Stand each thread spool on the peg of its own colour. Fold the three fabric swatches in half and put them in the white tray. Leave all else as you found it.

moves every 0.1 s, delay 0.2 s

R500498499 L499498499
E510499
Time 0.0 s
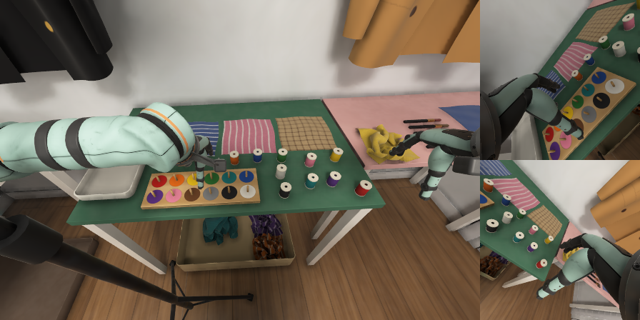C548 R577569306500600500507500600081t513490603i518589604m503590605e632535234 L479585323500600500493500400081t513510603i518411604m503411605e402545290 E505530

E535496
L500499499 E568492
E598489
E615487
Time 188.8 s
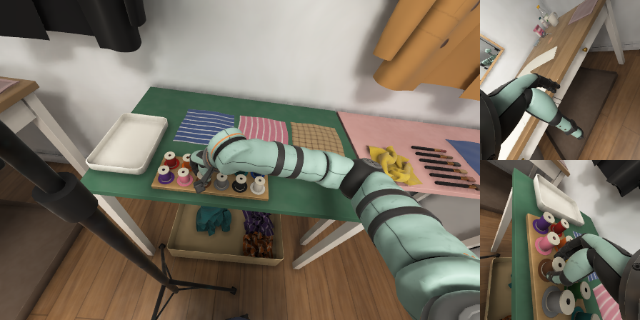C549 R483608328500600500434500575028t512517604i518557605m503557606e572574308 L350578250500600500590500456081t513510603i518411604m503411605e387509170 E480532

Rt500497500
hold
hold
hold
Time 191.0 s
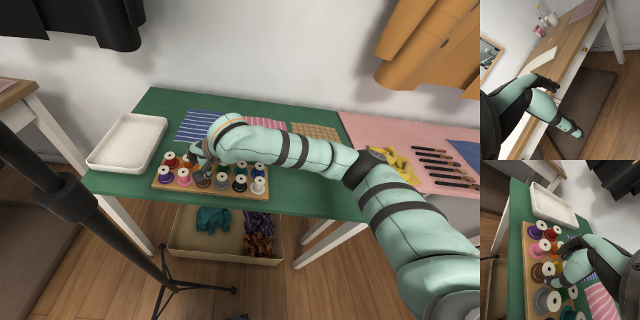C549 R483600328500600500434500575048t512509604i518569605m503569605e572569309 L350578250500600500590500456081t513510603i518411604m503411605e387509170 E480532

R555496568499518499500e527502492
R591493592499526499500e539498487
R627488599499531499500e547493482
R652483586500532500500e548489479
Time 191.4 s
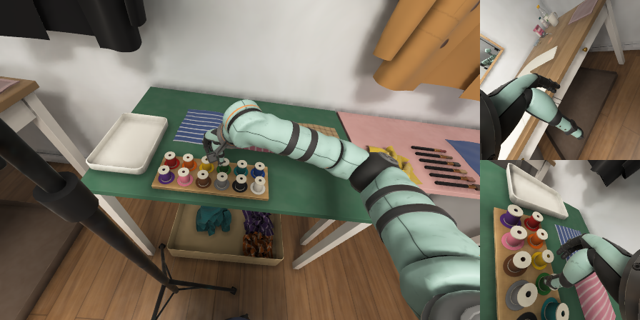C549 R495599344501600499445502584048t512509604i518569605m503569605e579569308 L350578250500600500590500456081t513510603i518411604m503411605e387509170 E480532

R658478562502530500500e544486478
R642475537503526499500e535485480
R605478517503519499500e523487485
R559486506502510498500e511493492
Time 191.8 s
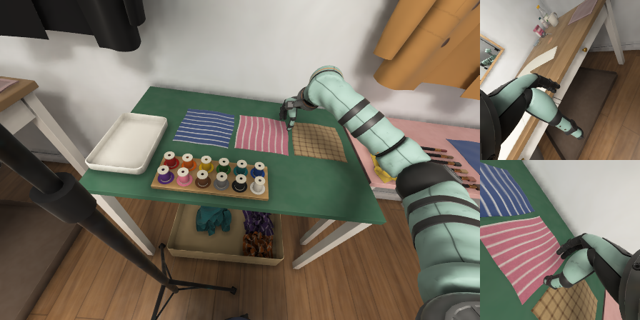C550 R557596380499600497487503599048t512509604i518570605m503569605e601568298 L352581248500600500590500456081t513510603i518411604m503411605e389512168 E480532

R521493501501504498500
hold
R500498499
hold
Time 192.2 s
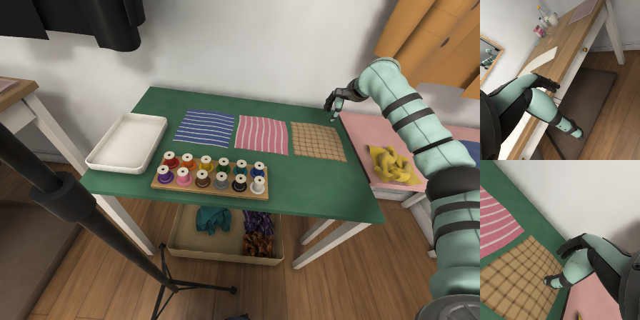C549 R585586386499600499506501600048t512509604i518570605m503569605e606560294 L350578250500600500590500456081t513510603i518411604m503411605e386509170 E480532

hold
hold
R499499499
hold
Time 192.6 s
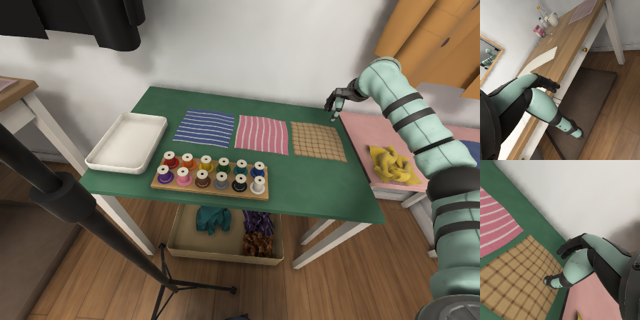C549 R585586385500600500506500600048t512509604i518570605m503569605e606560294 L350577250500600500590500456081t513510603i518411604m503411605e386509169 E480532

R499498498
hold
hold
hold
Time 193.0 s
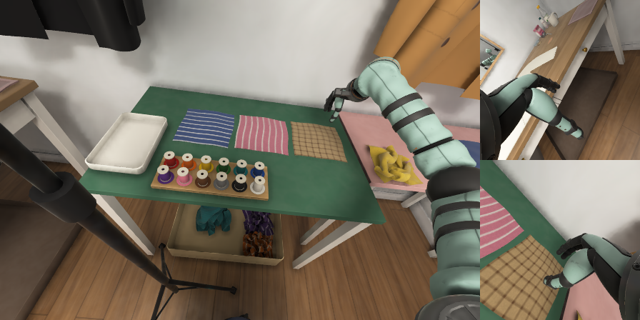C550 R586590385500600500506500600048t512509604i518570605m503569605e608564294 L352581248500600500590500456081t513510603i518411604m503411605e389512168 E480532

R501499499 L500499500
R503499498 L501499501 B500500502
R504498497501501500500 L502498502500501500500 B500500503
R506498496 L502498504 B500499505
R508498495500501500500 L502499506500501500500 B500499506
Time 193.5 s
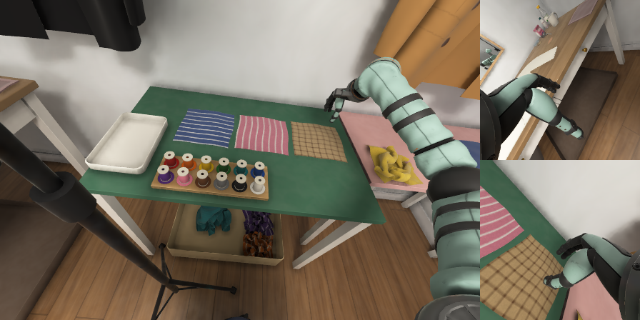C549 R585586385500600500506500600048t512509604i518570605m503569605e607560293 L350578250500600500590500456081t513510603i518411604m503411605e386509169 E480532

R510499495500502500500 L503499507500502500500 B500499507
R511499494500502500500 L503499508 B500499509
R513498492500502500500 L503498509501502500500 B500499510
R515498491500502500500 L504498511501503500500 B500499511
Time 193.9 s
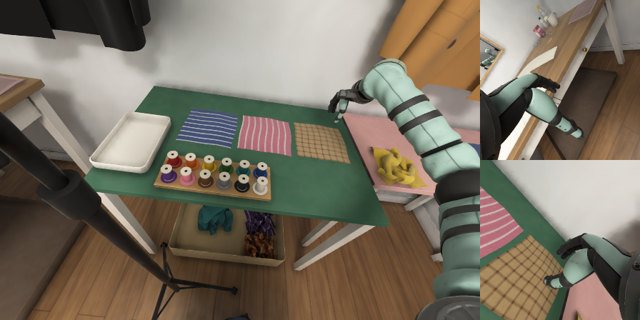C549 R588586384500600500508500600048t512509604i518570605m503569605e609560292 L351578253500600500589500454081t513510603i518411604m503411605e385510171 E480532

R516498490500503500500 L505499512500503500500 B501498513
R517498490500503500500 L505499513500502500500 B501498514
R518499490500503500500 L506499516500503500500 B500498515
R520499488500503500500 L506498516500504500500 B500498516
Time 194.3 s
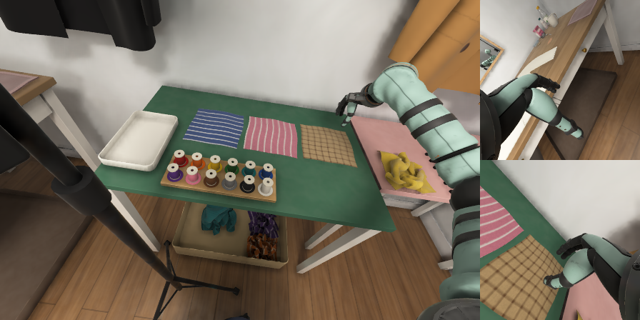C549 R598589381500600500512500599048t512509604i518570605m503569605e616561288 L356581258500600500587500451081t513510603i518411604m503411605e386515174 E480532

R521498486500503500500 L507498515501503500500 B500498517
R522498485499504500500 L508499517501503500500 B500498518
R522499485499504500500 L508499519500504500500 B501498520
R523499484500504500500 L509499520500504500500 B501498521
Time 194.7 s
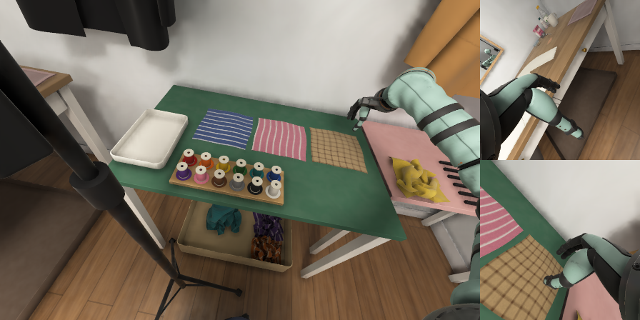C549 R605585377500600500515500599048t512509604i518570605m503569605e622554283 L359577262501600500585500448081t513510603i518411604m503411605e383515176 E480532

R524498483500504500500 L510500520500504500500 B500498521
R525498482500505500500 L510498520500505500500 B500497521
R525498480500505500500 L511498520501505501500 B501497522
R524499480500504500500 L512498521501504501500 B501498523
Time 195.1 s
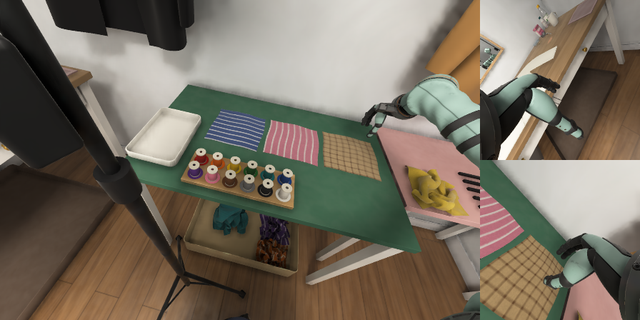C549 R612588368500600500521500598048t512509604i518570605m503569605e623552272 L359579270501600500582499443081t513510603i518411604m503411605e375523181 E480532

R524499480500504500500 L512499522500504500500 B500498523
R524498479500505499500 L512500521500505499500 B500497523
R525498477499505499500 L513498521501505500500 B500497524
R526499477499505500500 L515498521501505500500 B501497524
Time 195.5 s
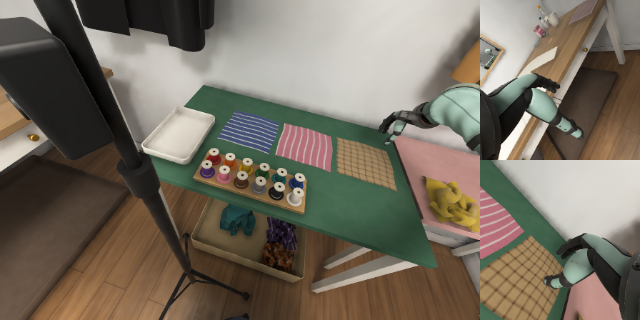C549 R626592364499600500528500596048t512509604i518570605m503569605e630557268 L367583283501600500578499437081t513510603i518411604m503411605e375535194 E480532

R525499477500505500500 L515499521500505500500 B501497524
R524499477500505500500 L514500521500505500500 B500497524
R523498476500505500500 L515499521500505500500 B500497524
R522497475500505499500 L516498519501505500500 B501497524
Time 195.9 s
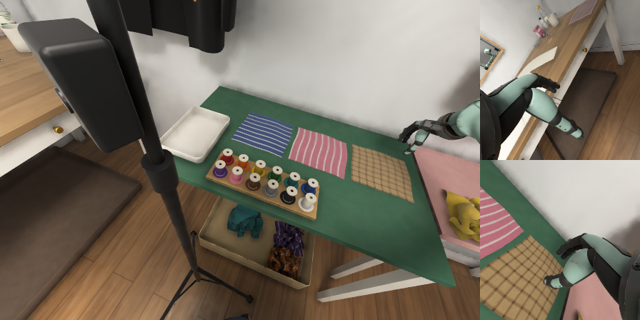C549 R635589352499600500535500594048t512509604i518570605m503569605e631559256 L371580291501600500573499431081t513510603i518411604m503411605e371538201 E480532

R522498476499505499500 L516498519501505500500 B501497524
R521499476499505500500 L515499520500505500500e504505524 B500497523
R521499475500505500500 L515499519500504500500e504506522 B500498523
R520498475500504500500 L516498517501504500500e505507522 B500498523
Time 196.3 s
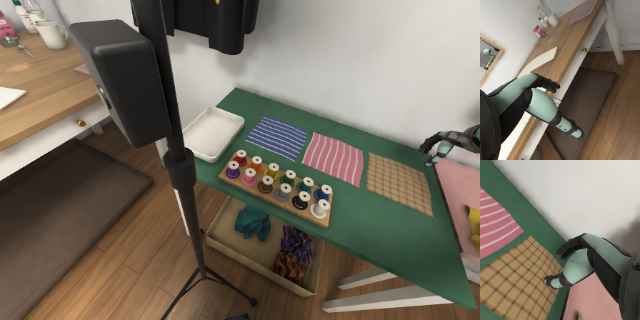C549 R649588340500600500543500590048t512509604i518570605m503569605e635561247 L381580303501600500566500425081t513510603i518411604m503411605e373540214 E480532

R518498476500504500500 L515499516501505500500 B501497522
R518498477500504499500 L515498516500505500500 B501497521
R517499478500504499500 L516499516500504500500 B500498520
R516499478500504500500 L515499514501503500500 B500498520
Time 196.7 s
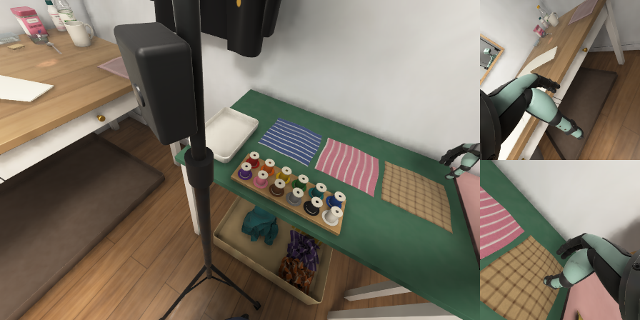C549 R657591333500600501549500587048t512509604i518570605m503569605e635566241 L386582313501600500561500421081t513510603i518411604m503411605e375546224 E480532

R515497477500504500500 L514499512501503500500 B500498519
R513498479499504500500 L513499512500504500500 B500498518
R512499480499504500500 L513498512500504500500 B501498517
R511498482500503500500 L512498511501503500500 B501498516
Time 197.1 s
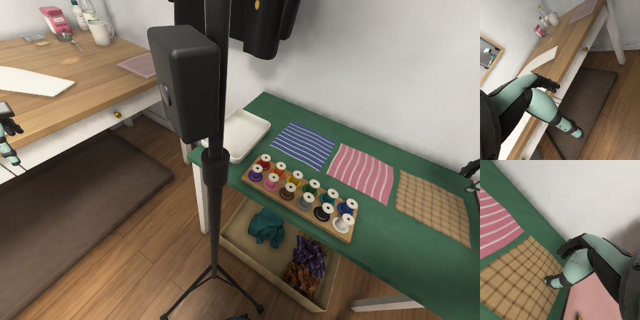C549 R667586325500600500554500584048t512509604i518570605m503569605e637563236 L396578321501600500557500418081t513510603i518411604m503411605e380543233 E480532

R510498483500503500500 L511499510501503500500 B500498514
R510497483 L510499508500503500500 B500498513
R509498484500502500500 L510498506500502500500 B500499512
R507498487500503500500 L509498506500502500500 B500499511
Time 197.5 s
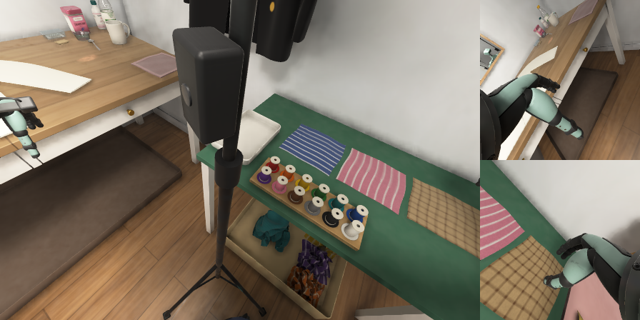C549 R672589314500600500558500581048t512509604i518570605m503569605e636566228 L401580325500600500552500415081t513510603i518411604m503411605e382547237 E480532

R505498488 L507499506500502500500 B500499510
R505498489500502500500 L506499505501502500500 B500499508
R505498491 L506498503 B500499507
R503498493 L504498502500501500500 B501499506
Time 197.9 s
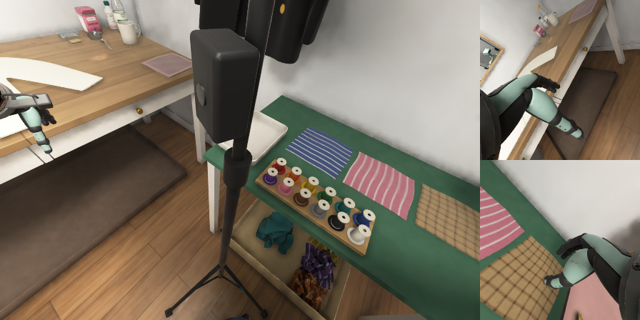C549 R675589309500600500561500579048t512509604i518570605m503569605e636567224 L405580329500600500549500413081t513510603i518411604m503411605e384547241 E480532

R502499494500501499500 L503499501 B500499504
L501499501 B500500502
R500498497500500500500
hold
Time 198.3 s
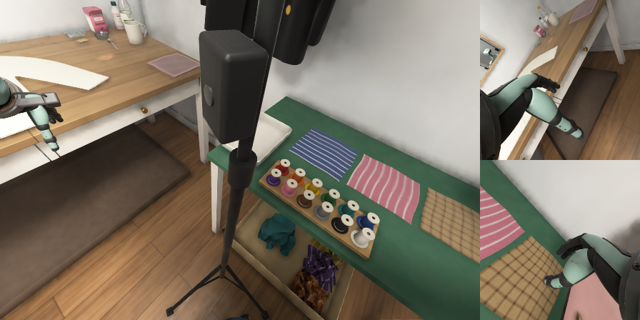C549 R677589305500600500563500578048t512509604i518570605m503569605e635567222 L407581331500600500548500412081t513510603i518411604m503411605e385547243 E480532

L500499499
R500498499
hold
hold
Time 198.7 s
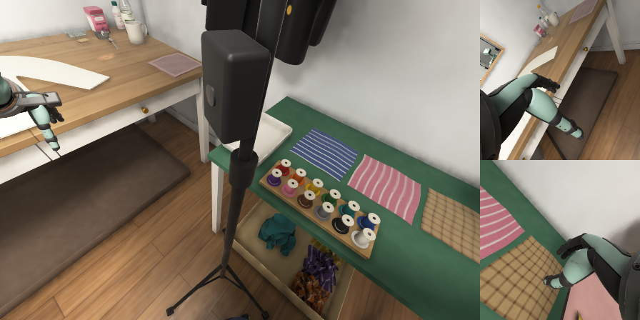C549 R674591305500600500563500578048t512509604i518570605m503569605e632569222 L405582332500600500547500412081t513510603i518411604m503411605e382549245 E480532

E499500
E485499
E458498
E426496
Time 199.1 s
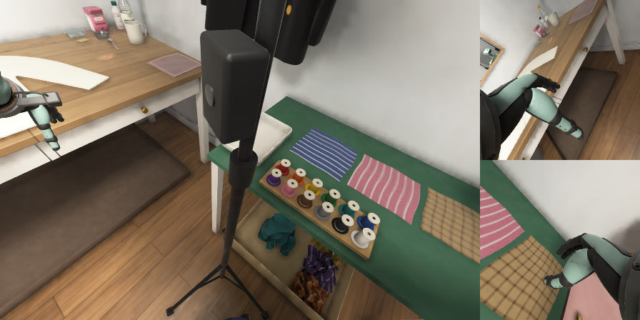C549 R677589305500600500563500578048t512509604i518570605m503569605e636567221 L408580331500600500548500412081t513510603i518411604m503411605e385547244 E479532

E401494
E393494
E405495
E435496
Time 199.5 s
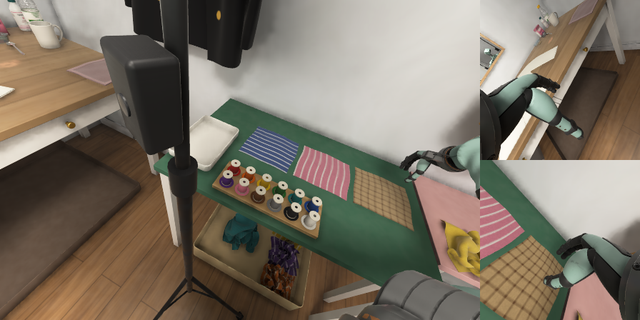C546 R653587348500600500541500591048t512509604i518570605m503569605e634565257 L386578306500600500568500427081t513510603i518411604m503411605e386545215 E461531

hold
hold
hold
hold
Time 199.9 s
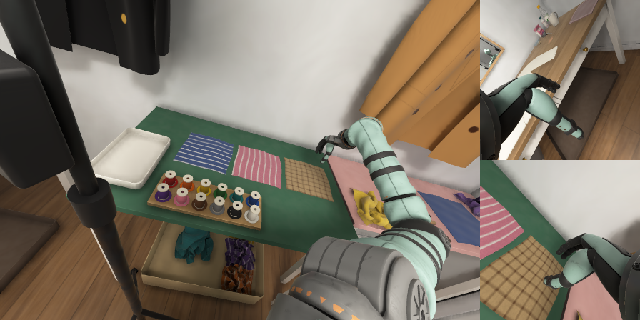C540 R604589389500600500509500600048t512509604i518570605m503569605e615567297 L365580262500600500588500453081t513510603i518411604m503411605e394548177 E445530

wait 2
R501499500t501502500i500499500m500499500
R501501501t501505500i500495500m500495500
R501503503
R502504505t500501500i500499500m500500501
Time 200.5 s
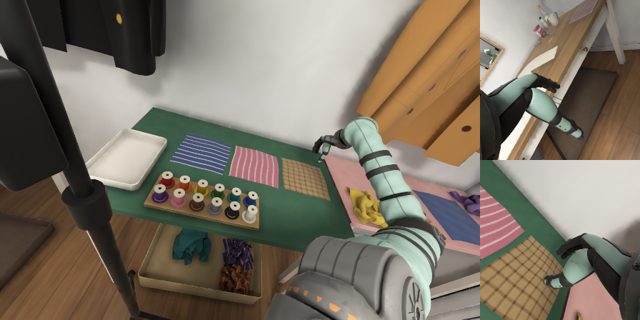C539 R602590391500600500508500600048t512509604i518569605m503569605e614567299 L364581260500600500589500454081t513510603i518411604m503411605e395548175 E445530

R503506508500501500500t500505500i500497500m500499500
R503509510t500501500i500499500m500499500
R503511512t500502500i500498500
R504513515501501500500t500506499i500495499m500496499
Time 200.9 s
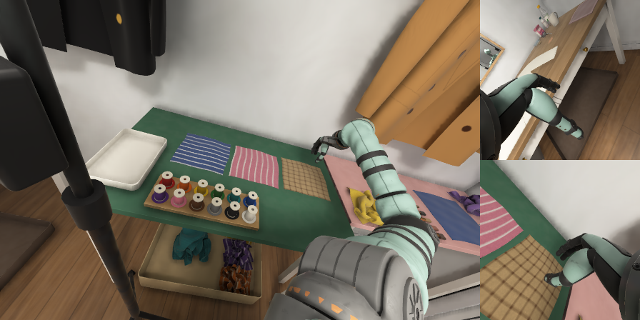C539 R603593394500600500509500600039t513514604i518565605m503566605e612569302 L364580260500600500589500454081t513510603i518411604m503411605e395548175 E445530

R505515517501502500500t499500500i500499500m500499500
R506517518t500499500i500501500
R506519518500501500500
R505520516
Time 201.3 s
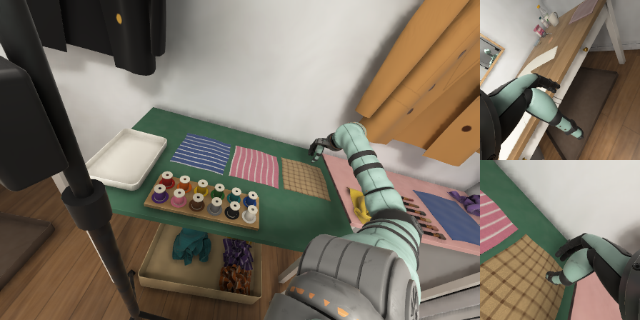C539 R604599401500600500510500599032t513518604i517562605m503563605e609570306 L364581260500600500589500454081t513510603i518411604m503411605e395548175 E445530

R504519513501501499500
R503518509
R502516506
R502514504
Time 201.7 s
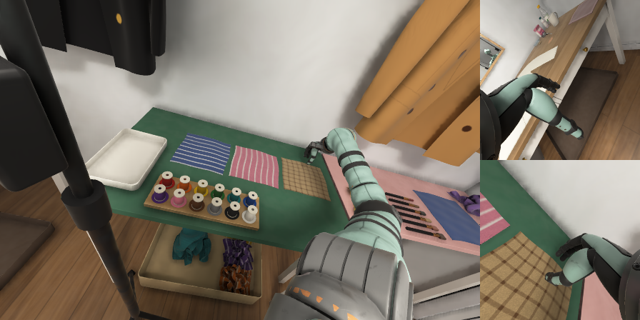C539 R607609408500600500511500599037t513515604i518564605m503564605e604573312 L364580260500600500589500454081t513510603i518411604m503411605e395548175 E445530

R501511502
R500508501
R500505500
R501502499
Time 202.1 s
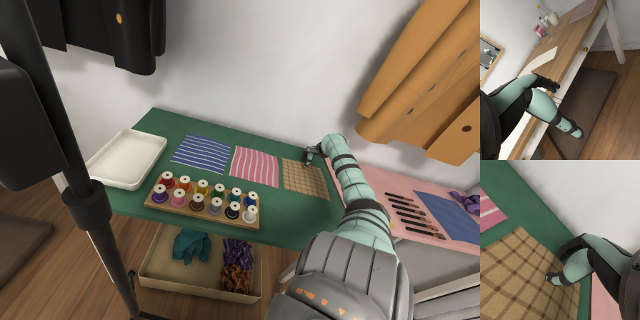C539 R607616411500600500512500599037t513515604i518564605m503564605e600576315 L364580260500600500589500454081t513510603i518411604m503411605e395548175 E445530

R501500499
hold
hold
hold
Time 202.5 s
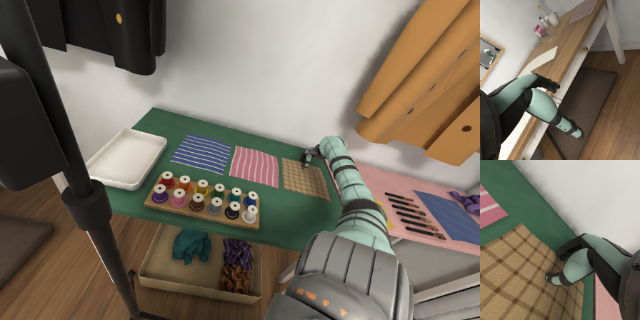C539 R607618411500600500512500599037t513515604i518564605m503564605e600576315 L364580260500600500589500454081t513510603i518411604m503411605e395548175 E445530

hold
hold
R500497498
hold
hold
R500498499
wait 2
R500499499
R500500499
R500501498
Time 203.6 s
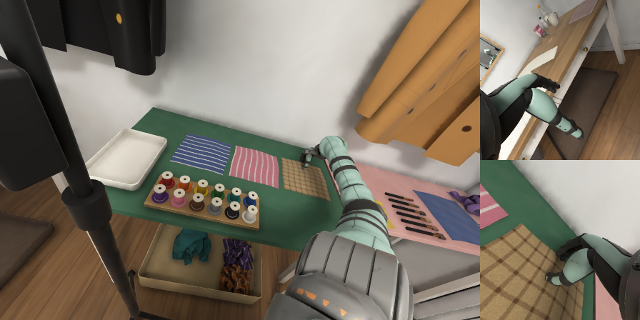C539 R607618411500600500512500599037t513515604i518564605m503564605e600576315 L364580260500600500589500454081t513510603i518411604m503411605e395548175 E445530

R500501498
R500500499
R500500499
hold
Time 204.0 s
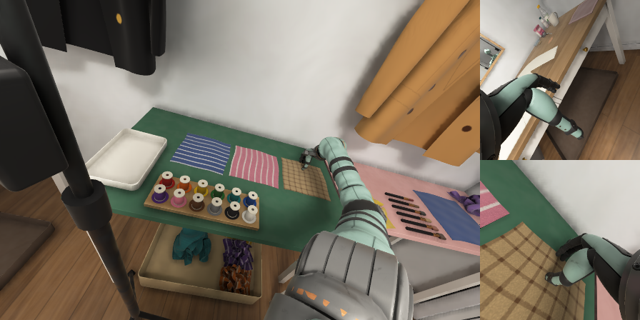C539 R607619411500600500512500599037t513515604i518564605m503564605e600577315 L364580260500600500589500454081t513510603i518411604m503411605e395548175 E445530

R500500499
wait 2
Rt500505500i500496500m500496500
hold
R500501499m500495500
Rt500504500i500495500m500495500
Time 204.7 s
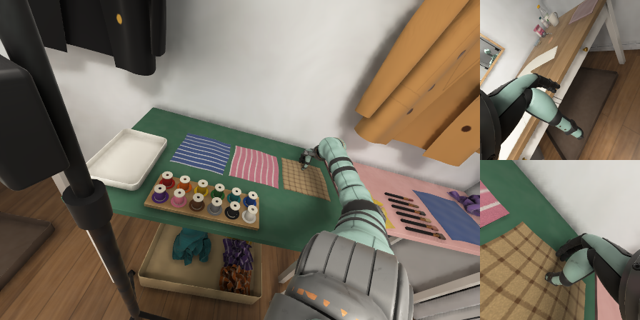C539 R607619412500600500512499599034t513517604i517563605m503562605e600577315 L364581260500600500589500454081t513510603i518411604m503411605e395548175 E445530

Rt500504500m500495500
Rt500505500i500495500m500495500
Ri500494500m500495500
Rt500505500m500495500
